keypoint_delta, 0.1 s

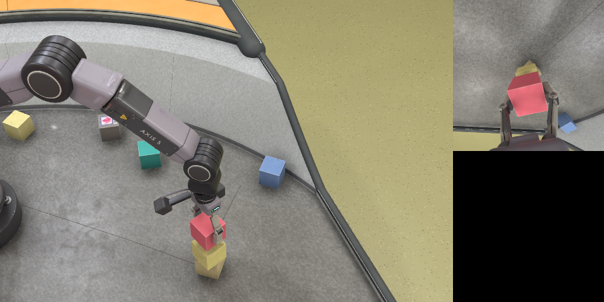R -51 960 674, 0 100 0, -65 0 76, 49. Camera 1113, -1 74 67, 100 1 0

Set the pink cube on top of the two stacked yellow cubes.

R498513501496499505508501491
